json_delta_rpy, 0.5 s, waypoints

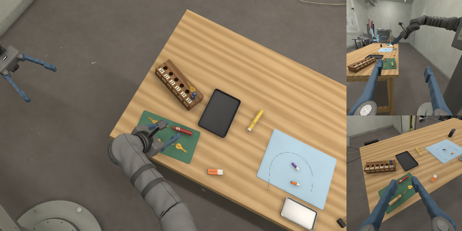R 632 -90 227, 76 -6 -64, -2 -100 7, 44. L 413 335 226, 25 -96 -7, -96 -24 -11, 124. Camera 270 -279 1286, 36 19 -91, 72 -68 14

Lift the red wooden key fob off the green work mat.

{"right": {"position": {"x": 117.3, "y": -11.0, "z": -116.1}, "rotation": {"roll": 3.9, "pitch": -3.4, "yaw": -38.9}}, "left": {"position": {"x": 0.0, "y": 0.3, "z": -0.1}}}
